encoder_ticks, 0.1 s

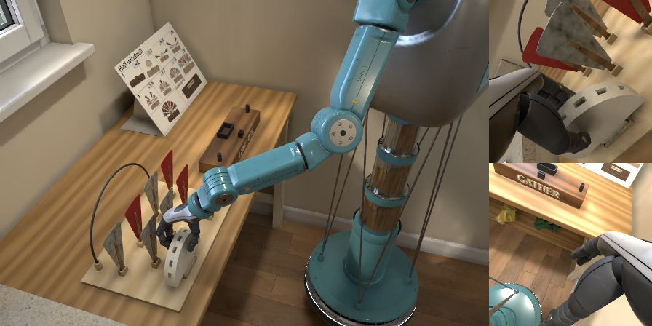R joints -20 8 -22 122 10 -78 16, 224 -82 989, -36 19 -91, 92 26 -30, 96, tips 15 -12 123, 21 106 124, 4 106 125. L joints -8 29 49 57 41 -38 -45, 213 713 927, -11 23 -97, -91 -42 0, 36, tips 16 -20 124, 21 -71 126, 4 -72 125. Torso joints 563. Base. Camera -353 1062 1736, 53 -55 -65, -73 -68 -2
1823,2142,1794,3437,2160,1157,2225,96,15,-12,123,21,106,124,4,106,125,1952,2383,2603,2701,2510,1615,1533,36,16,-20,124,21,-71,126,4,-72,125,563,0,0,2048

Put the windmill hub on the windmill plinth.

1823,2142,1794,3437,2160,1157,2225,96,15,-12,123,21,106,124,4,106,125,1953,2383,2602,2695,2512,1619,1529,27,15,-24,124,21,-65,126,4,-67,125,563,0,0,2048
